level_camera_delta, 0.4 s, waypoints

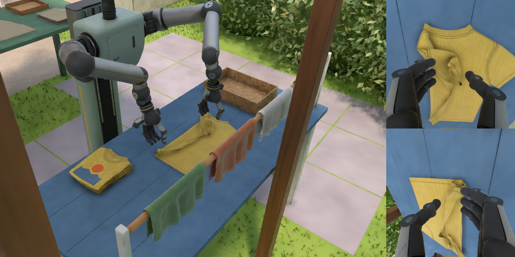R -122 1044 1268, 32 91 -25, -72 40 56, 39, tips 0 -29 145, 23 28 146, 0 28 147, -23 28 147. L 123 1041 1475, 1 100 0, 79 -1 -61, 59, tips 0 39 145, 23 -38 146, 0 -38 146, -23 -38 147. Base. Camera 1908, 2 61 79, 100 -3 0

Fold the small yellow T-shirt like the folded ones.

R494509506499500498501t500500500i500500500m500500500r500500500 L495508501501500501501t500500500i500500500m500500500r500500500 B500500500
